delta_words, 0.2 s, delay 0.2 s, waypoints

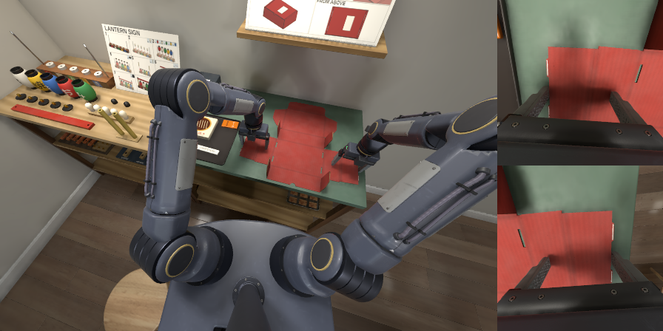R 416 649 371, -5 100 2, 96 5 -28, 102. L 26 650 486, 5 100 -2, 96 -5 -28, 101. Base. Head 5 60. Camera 672, 0 87 50, 100 0 0

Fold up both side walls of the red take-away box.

R left 10 up 24 away 2 tipaway 1 tipleft 5 close 2 L right 10 up 25 near 4 tipnear 1 tipright 5 close 1 B500500500 E495496
